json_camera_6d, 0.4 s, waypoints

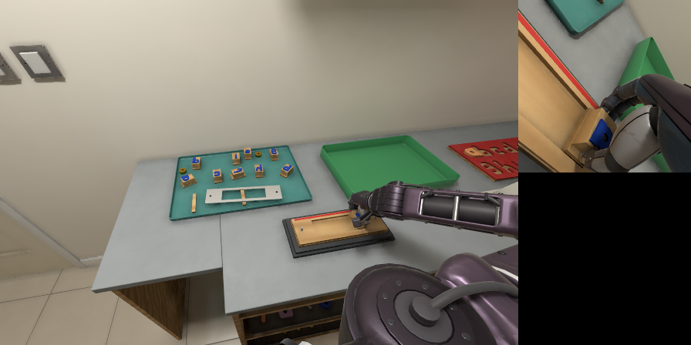R 296 129 628, 24 71 66, -17 -64 75, 37, tips 12 13 104, 20 62 105, 5 63 105, -8 36 47, -18 35 43. Base. Head -37 43. Camera 580, 0 -73 -68
{"arm": {"position": [0.296, 0.129, 0.628], "rotation": [-0.954, 0.298, 0.031, -0.174, -0.636, 0.752], "gripper": 0.037, "thumb": [0.012, 0.013, 0.104], "index": [0.020, 0.062, 0.105], "middle": [0.005, 0.063, 0.105], "ring": [-0.008, 0.036, 0.047], "little": [-0.018, 0.035, 0.043]}, "base": [0.000, 0.000, 0.000], "head": [-0.649, 0.751]}

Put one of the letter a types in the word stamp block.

{"arm": {"position": [0.297, 0.132, 0.629], "rotation": [-0.957, 0.289, 0.038, -0.174, -0.672, 0.720], "gripper": 0.022, "thumb": [0.013, 0.030, 0.101], "index": [0.019, 0.054, 0.103], "middle": [0.005, 0.055, 0.103], "ring": [-0.008, 0.035, 0.047], "little": [-0.018, 0.035, 0.043]}, "base": [0.000, 0.000, 0.000], "head": [-0.649, 0.751]}
